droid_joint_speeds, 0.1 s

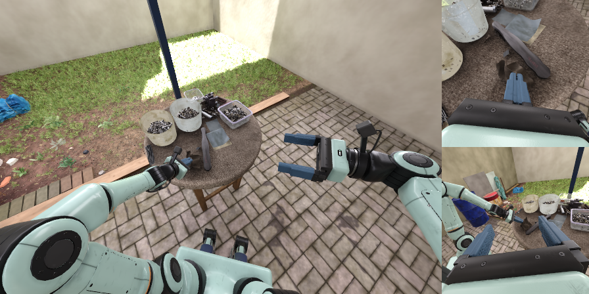R joints -8 -14 -11 102 56 80 85, 275 -110 1185, 18 96 -24, 98 -19 -5, 94. L joints 37 -10 23 138 111 14 20, 341 237 900, 72 -17 -67, -41 -89 -22, 2. Torso joints 238. Camera 28 15 1508, 57 12 -81, 21 -98 0

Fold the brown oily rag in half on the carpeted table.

[0.00, 0.00, 0.00, 0.00, 0.00, 0.00, 0.00, 0.00, 0.49, 0.01, 0.72, 0.15, 1.47, 0.01, -0.59, 1.00, 0.000]
